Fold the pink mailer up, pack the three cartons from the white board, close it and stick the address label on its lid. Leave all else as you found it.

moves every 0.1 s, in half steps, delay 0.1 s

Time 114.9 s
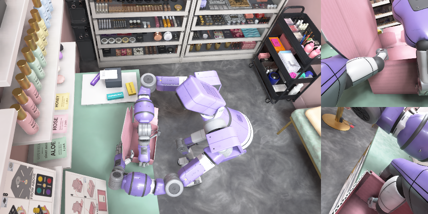C558 R504834366500600500501500400010t516537622i519563625m504561625r487560620e503777464 L478839368530591530529521407050t568417575i528357598m504347602r483358601e539806326

Lt515513500
Rt500525489i501479491m501488494 Lt512512498
Lt508510497
Lt506507497
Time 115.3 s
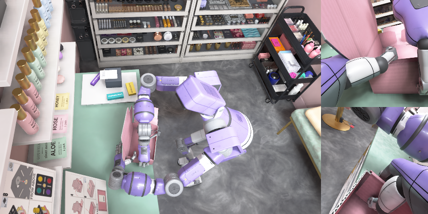C558 R504834366500600500501500400010t516537622i521563625m504561624r487560620e503777464 L478839368530591529529520407064t586431574i528357598m504347602r483358601e539806326

Lt500501498
R500500500503500500500 Lt498498499
R500498497513500500500 Lt498497499
R499498496517500499500 Lt499499499
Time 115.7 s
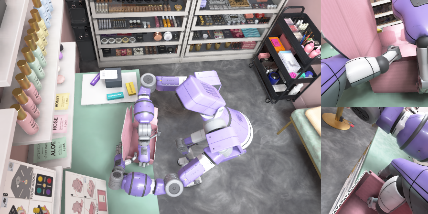C558 R504833366500600503501503400010t516537622i522562625m504561624r487560620e503777463 L478840368530591529529520406067t587434571i528357598m504347602r483358601e539807326

R501498494519498498500i498481492r501497499
R499496496520498499500 Lt500500499
R499496496520500499500 L500502500
R500496497516500500500 Lt500499499
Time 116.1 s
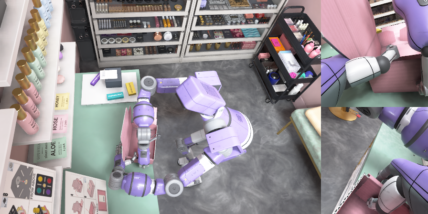C558 R504833366501598518501518402010t516535623i522561624m504560624r488559620e503774456 L478840368530591529529521407066t587433570i528357598m504347602r483358601e539807326

Rt500529487m500490496r500499500 Lt500499499
L501500502t500499499
Lt501500499
R499500498 Lt501500499
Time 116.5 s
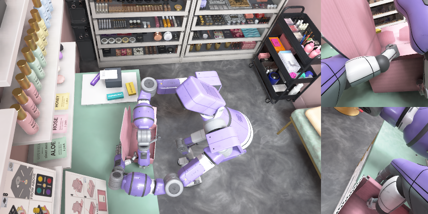C558 R504833366501597522501522403010t516535623i522560624m504559624r488558620e504772452 L478840368530591529529521407065t587432569i528357598m504347602r483358601e539807326

Lt500500499
Lt500499499
Lt500499499
R500500500 L500500500500500500500t500499499
Ri498483493m501491496r500498499
hold
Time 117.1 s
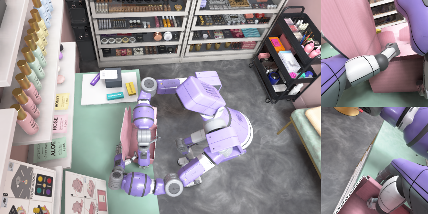C558 R504833366501597522501522403010t516535623i522560624m504559624r488558620e504772452 L478840368531591529529521407064t588431567i528357598m504347602r483358601e539806326

hold
Lt500501500
hold
L500502500
R498498501 L500504500500500503500
hold
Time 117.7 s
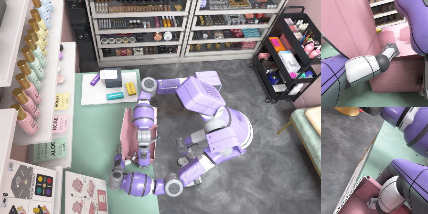C558 R504833366501597522502522403010t516535623i520561624m504560624r488558620e504772452 L478840368530591529529521407064t587432567i528357598m504347602r483358601e539806326

L500502500
hold
hold
R499498498507500499500
R499498496514500499500
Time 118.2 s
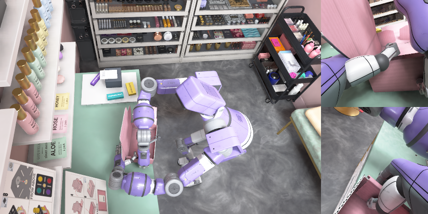C558 R504833366501597522502522403010t516535623i520561624m504560624r488558620e504772452 L477840368530591529529521406065t588432566i528357598m504347602r483358601e539807326

R499498496516500500500 Lt500499500
R500496497513500500500
hold
hold
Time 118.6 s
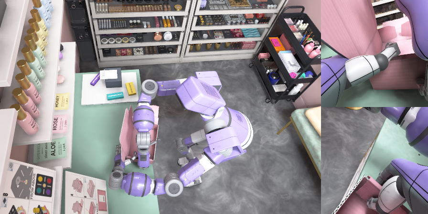C558 R504832366502595532502532405010t516535623i520561624m504559624r488557619e505771447 L477840368530591529529521406064t588431566i528357598m504347602r483358601e539807326

hold
hold
hold
R498500501493500501500
R498502504483500501500 Lt500500499
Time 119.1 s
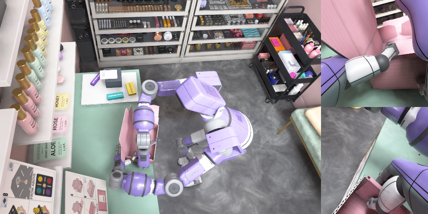C558 R504832365502595531502531405010t516535623i520561624m504559624r488557619e505771446 L477840368530591529529521407064t588431566i528357598m504347602r483358601e539807326

R499502506478500502500
R499502506477500500500 Lt500499498
R501502504483500501500
Lt499500500
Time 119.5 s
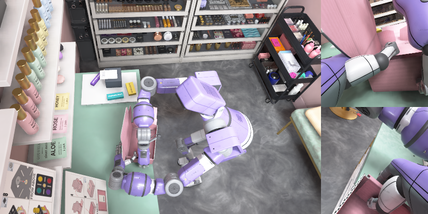C558 R504833366501599516501516401010t516535623i520561624m504560624r488558619e503774455 L477840368530591529529521406063t588430565i528357598m504347602r483358601e539807326

Rt499528487 Lt500500501
R500500500500500500500 L500500500500500500500
R500502500494500499500
R500502503489500499500
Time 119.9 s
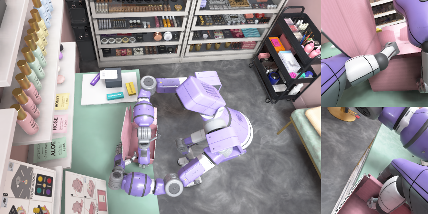C558 R504833366500599514501514401010t515535623i520561624m504560624r488558620e503774457 L477840368530591529529520406063t588430565i528357598m504347602r483358601e539807326

R501502504484500500500
R500502503480500501500 L499498498t500501500
R500502503486500501500
R501502502493500501500t500526488i501481492r500497499
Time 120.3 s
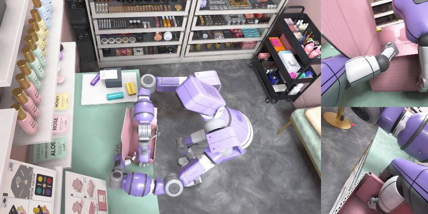C558 R504833366500600502501502400010t515536623i520562624m504560625r488559620e503778463 L477840368530591529529521406063t587430566i528357598m504347602r483358601e539807326

R500502500
hold
Ri498482493m500489495
hold
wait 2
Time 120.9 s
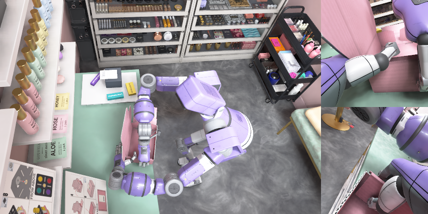C558 R504833366500600500501500400010t515536623i521562625m504561625r488559620e503779464 L477840368530591529529521406064t588431565i528357598m504347602r483358601e539807326

hold
hold
hold
R502502503497496500500t500525489i499481492r500496498 L503500500
R502502506494490499500 L506500501
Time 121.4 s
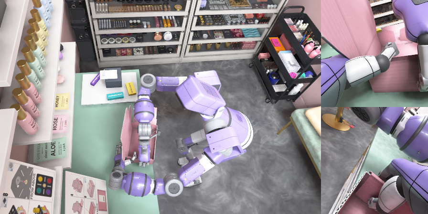C558 R504833366500600500502500400010t515536623i521562625m504560625r488559620e503779464 L477840368530591529529521406064t588431565i528357598m504347602r483358601e539806326

R502502509494488499500 L506502501
R500502510496488501500 L504500499501502502500
R502502509496490501500 L504500499
R503502510494490499500 L504502499
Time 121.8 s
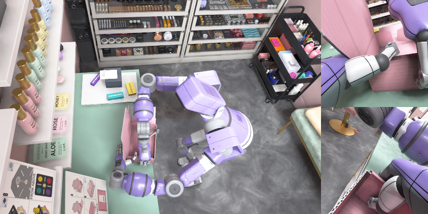C558 R505833368500600497510497401009t516537623i520562625m504560625r487559620e504781467 L478840368530591529528521406064t588431565i528357598m504347602r483358601e540807326

R503504510494488499500 L506502501
R500504510494488499500t499524490i500480491m501489494 L507500499500502500500
R500504510494490499500
R501504507496490501500 L504500499
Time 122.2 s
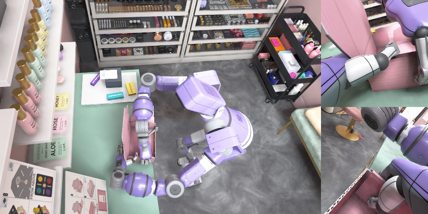C558 R506834369501600493518493402009t516537622i521563625m504561625r487559620e504783469 L480840368530591529527521406064t588431565i528357598m504347602r483358601e541808325

R499504506t498522491
hold
hold
R499502498503506500500t497517494i499484494m500491496r501497499
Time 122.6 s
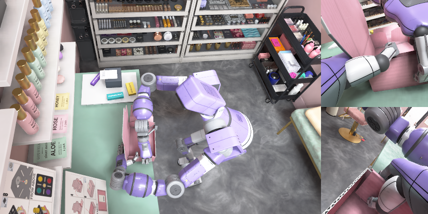C558 R506834370501600492522492403009t517537622i521563625m504561625r487559619e504784471 L480840368531591529527521406064t588431565i528357598m504347602r483358601e541808325

R499502496506512501500t499506498i500494498m500497498r500499500e497482490
R499502493506514501500t501500500i500501500m500501500r500501500
R499502493506516501500t500499500i500502500m500501500r500501500
R501502492507516499500t500499500i500503500m500502500r500502500
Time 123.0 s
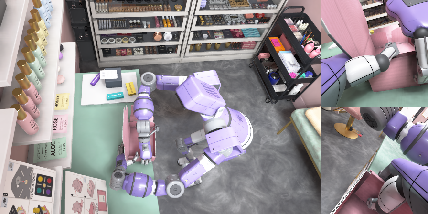C558 R506833369500600496513496401013t517535623i521564625m504562625r487560620e504781469 L480840368531591529527521406064t588431565i528357598m504347602r483358601e541808325

R501502492507514499500t500499499i500503500m500502500r500502500
R501506494504508502500t499495500i500505500m500505500r500505500
R500510497t499493500i500502500m500505500r500507501
R500512500500500500500t498493501
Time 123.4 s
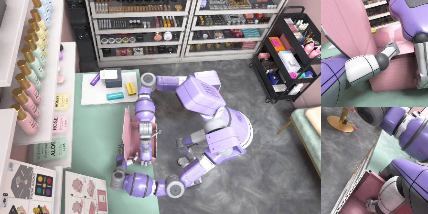C558 R506834368500600500505500400021t517530623i521568625m504566625r487564620e503779466 L480840368530591529527521406064t588431565i528357598m504347602r483358601e541808325

R500510500t498494501r500503501
R500506500t498496501
hold
hold
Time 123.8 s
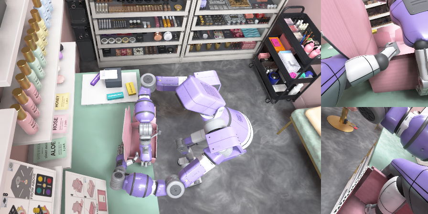C558 R506836368500600500505500400031t515522624i521568625m504568625r487568621e504780466 L480840368530591529527521406064t588431565i528357598m504347602r483358601e541808325

hold
Rt500502500
Rt500501500i500499500m500498500r500498500
Ri500497500m500496500r500496500
Rm500496500
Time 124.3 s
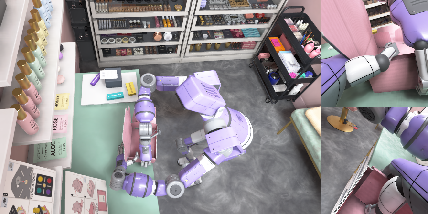C558 R506836368500600500505500400030t514522624i521567625m504567625r487567621e504780466 L480840368530591529527521406064t588431565i528357598m504347602r483358601e541808325

Ri500499500m500496500r500496500
Rt501508499i500498500m500499500r500496500
Rt502522494i499490497m500496498
Rt504534488i499483494m500492496r500496499
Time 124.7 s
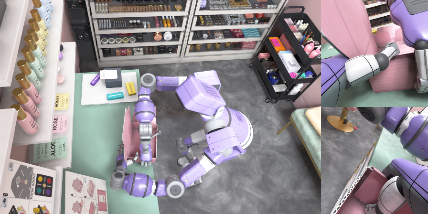C558 R506836368500600500505500400026t515524624i521566625m504565625r487563621e504780466 L480840368530591529527521406064t588431565i528357598m504347602r483358601e541808325

Rt503532487i499481493m500490496r501494498
Rt502523490i499481493m500489496r501496499
Rt502522491i499481493
R500498500t503523490i500481493m501490497
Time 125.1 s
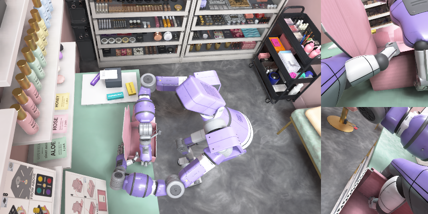C558 R506836368500600500505500400006t515538621i520559623m504558623r488559620e504780466 L480840368530591529527521406064t588431565i528357598m504347602r483358601e541808325

Rt503525488i500481492m501489496r500498499
Rt503526488i500480492m501489496
Rt503527488m500489496
hold
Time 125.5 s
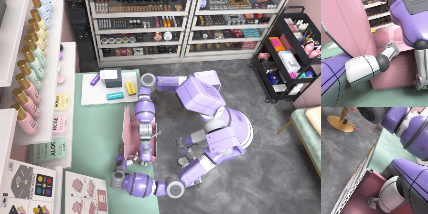C558 R507836368500600500505500400005t516537622i523557624m504557624r488557620e504780466 L480840368530591529527521406064t588431565i528357598m504347602r483358601e541808325

Rt502529486i495483492r500499500
Lt500499499
Lt500499498
Lt500499498
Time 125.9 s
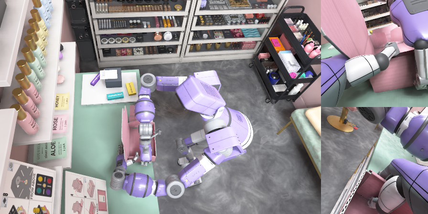C558 R507836368500600500505500400005t516536623i522556624m504556624r488558620e504780466 L480840368530591529527521406064t588431565i528357598m504347602r483358601e541808325

Lt500499500
Lt500500501
hold
hold
hold
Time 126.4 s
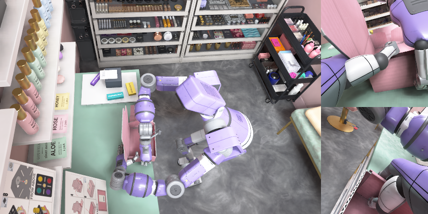C558 R507836368500600500506500400005t515537623i522556624m504556624r488557620e504780466 L480840368530591529527521406063t588430565i528357598m504347602r483358601e541808325

hold
R500498500
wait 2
Rt502528487i498482492m501489494r500498499
hold
Lt494500509
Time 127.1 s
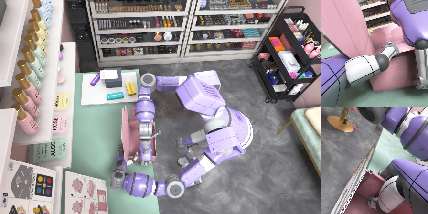C558 R507836368500600500506500400005t515536623i523556624m504556624r488557620e504780466 L480840368530591529527521406063t588430565i528357598m504347602r483358601e541808325

Lt490500517
Lt491499514
Lt484496513
Lt478494512
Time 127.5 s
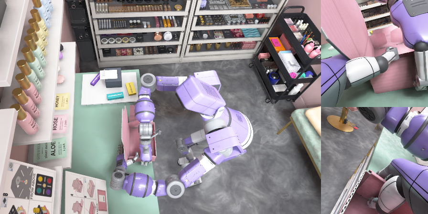C558 R507836368500600500505500400004t516536623i525555624m504556624r488557620e504780466 L480839368530591529527521406064t584431575i528357598m504347602r483358601e541808325

Lt476492511
Lt474490509
Ri494482491 Lt474490507
R503496500 Lt475491507
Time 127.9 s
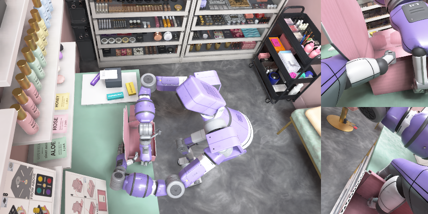C558 R506836368499600500505500400004t516536623i525555624m504556624r488557620e504780466 L481838368531590530527522406062t578429581i527358598m504347602r483358601e541807324

Lt479493506
Rt502530486i491483491m501491495 Lt483495506
Lt488498505
hold
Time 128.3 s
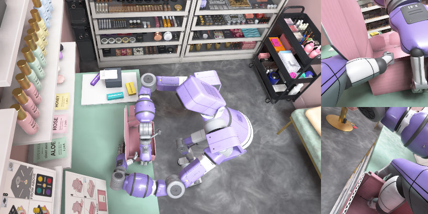C558 R506836369499600500505500400003t515535623i527553624m504555624r488556619e504780466 L481838368531590531527523406060t575427583i526358598m504347602r483358601e541807324

Rt504527488i496485492m501493496 L496522501494500502500t502501498
Rt504519493i497489495m501495498r500501501 L493524498488502507500t502500498
R500498497t504512496i498494497m500497499r500502501 L493526495483502511500t502501498
R499500498t504508498i500497499m500499500 L495522494482504512500t501502501
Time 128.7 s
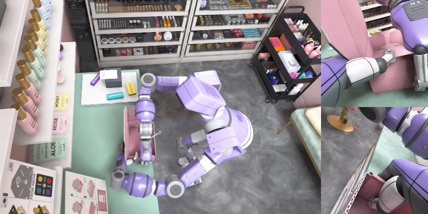C558 R507836369500600500505500400004t513536623i520554624m505555624r488557620e504780467 L480839367530591528526520406061t580428577i528357598m504347602r483358601e541807325

Rt503506498i500498499 L497524492482504512500t500503503
R500502500t503504499i500499500m500499499r500501501 L496524495483504511500t500503504
Rt502503499i501500500r500502501 L499524496486504508500t499504505
Rt502503500i500501500m500500499 Lt499504506
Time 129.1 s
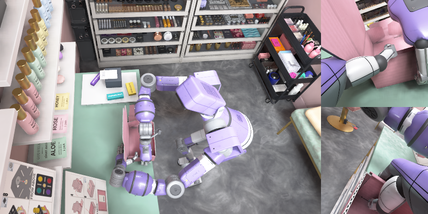C558 R507836369500600500505500400006t514534623i520555624m505556624r488558621e504780466 L478840366525595518524512404060t585427569i528357598m504347602r483358601e540806324

Ri500499500m500499500r499500500 Lt499504506
Lt499502504
Ri500499500
hold
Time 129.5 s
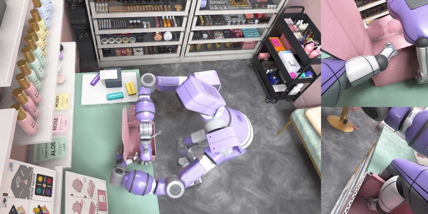C558 R507836369500600500505500400007t514534624i521556625m505556624r487559621e504780466 L478841365524596516523510403060t587427567i528357598m504347602r483358601e540806324

hold
R500504500 L502520496492502506500
L503522495488502504500t498501504
Rt502503500 Lt498501504
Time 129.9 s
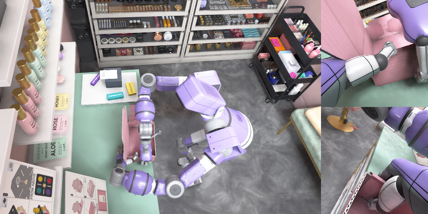C558 R507836369500600500505500400007t514534624i521556625m504556624r487559621e504780466 L478841365524596515523509403059t587426565i528357598m504347602r483358601e540806324

hold
L502518499
hold
Lt499501505
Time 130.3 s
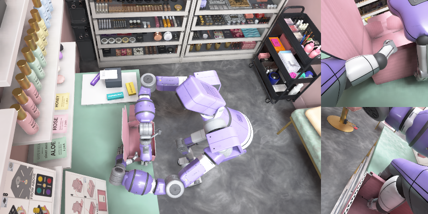C558 R507836369500600500505500400007t514534624i521556625m504556624r487559621e504780466 L478842365525596512523506403059t588426563i528357598m504347602r483358601e540805324

Lt499501504
hold
R500504500 L503518498495502507500
R500506500 L502518496492502506500
L502518496494500505500t498501505
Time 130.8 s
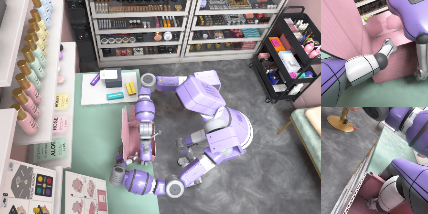C558 R507836369500600500505500400007t514534624i521556625m504556624r487559621e504780466 L478842365524596512523506403058t589425560i528357598m504347602r483358601e540805324

Lt499501505
Lt498501505
hold
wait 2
R499500498 L500500500500500500500t499501503
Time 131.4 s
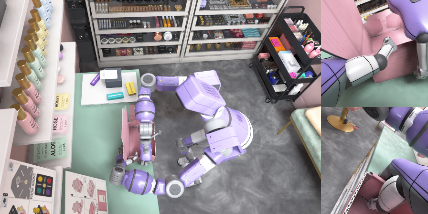C558 R507836369500600500505500400007t514534624i521556625m504556624r487559621e504780466 L478842364525596510523505403058t590425558i528357598m504347602r483358601e540805324

hold
hold
hold
Rt501503499m500499500
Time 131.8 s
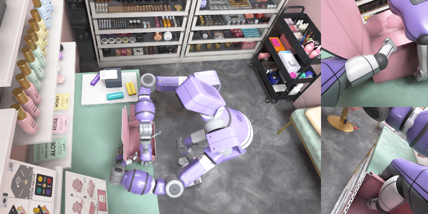C558 R507836369500600500505500400007t515534625i521556625m505556624r487559621e504780466 L478842364526596511523505403058t589426560i528357598m504347602r483358601e540805324

R500502500 L499504498
R500504500 L500510497498502504500
R500508500m500498500 L502518499496502508500
L503520498495502507500t499500503
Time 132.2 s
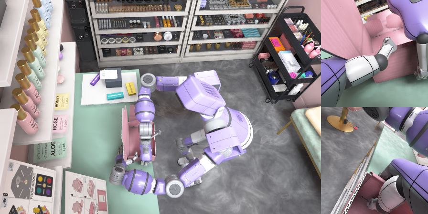C558 R507836369500600500505500400007t515534624i521556625m504556625r487559621e504780466 L478842364524596510523505403058t590425558i528357598m504347602r483358601e540805324

hold
Lt499501503
R498508501 Lt499501504
Rt500503499
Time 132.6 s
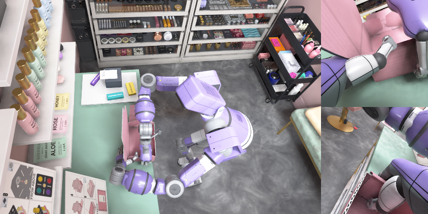C558 R507836369500600500505500400007t515534624i521556625m504556625r487559621e504781466 L478843364524597510522504403057t590424556i528357598m504347602r483357601e540805324

R498506501t500501500m500499500
R500504500t500499500i500501500m500501500
R500502500r500501500 L502512499497500505500
R500500500t500498500i500502500m500502500r500502500
R500496500t500497500i500503500m500503500r500503500
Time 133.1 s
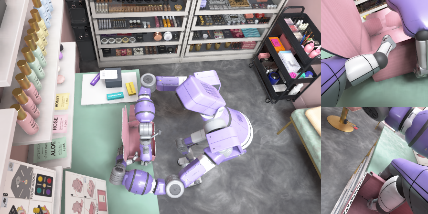C558 R507836369500600500505500400008t515534624i521557625m504557625r487559621e504781466 L478843364524597510522504403057t591425555i528357598m504347602r483357600e540806324

R500494500t500495500i500504500m500504500r500505500
Rt500491500i500510501m500511500r500510500
Ri500510501m500511500
Rt501495500
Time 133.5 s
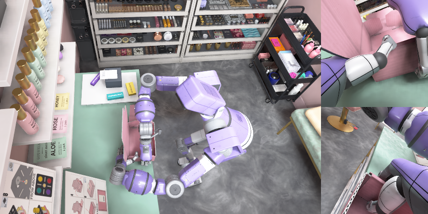C558 R507836369500600500505500400019t514528624i521562625m504562625r487565621e504780467 L478843364524597510523504403057t591424555i528357598m504347602r483357600e540806324

Ri500504500
Rt501500500i500501500m499500500r501499500
R499482498t500495500i500505500m500505500r501505500
R499458498t500490500i500511500m500511500r500510500
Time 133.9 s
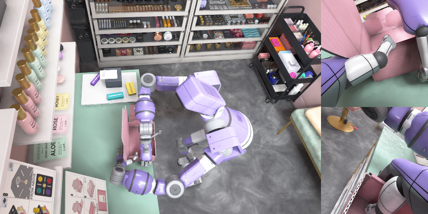C558 R507836369500600500505500400032t515523624i521570625m504570625r487571621e504780467 L478843364524597509522504403057t591424554i528357598m504347602r483357600e540806324

R500446500t500485500i500515500m500515500r500514500
R500444500t500483500i500517500m500517500r500516500
R498442501t500485500i500514500m500514500r500515500e500466500
R500446503e501464502
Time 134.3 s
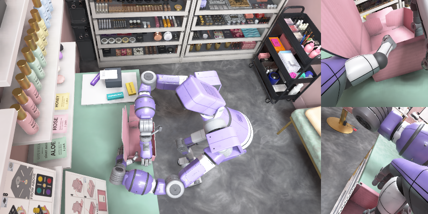C558 R507825369500600500505500400061t515509624i521585626m504585626r488585622e503775467 L478843364524597509523504403057t591425555i528357598m504347602r483357600e540806324

R504458512507500499500
R508476527516500500500
R512486534521500501500 L503514500
R511490537522500503500
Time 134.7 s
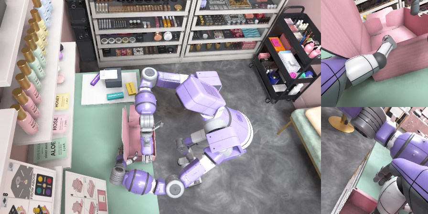C558 R508816372500600505505505400079t515499624i521594626m504594625r487595621e504768467 L478843364524597509522504403057t591424555i528357598m504347602r483357600e540805324

R510490535522500503500
R511490533520500499500
R507496522514500499500
R502506509
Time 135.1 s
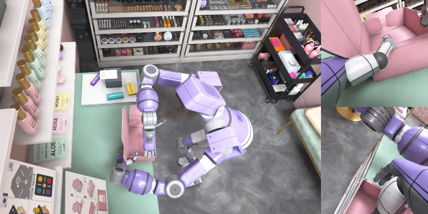C558 R510813380499598521505521402079t515499624i521594626m504594625r487595621e504762467 L478843364524597510522504403058t591425555i528357598m504347602r483357600e540805324

R501510502
R500512500
R499510498
R499510498
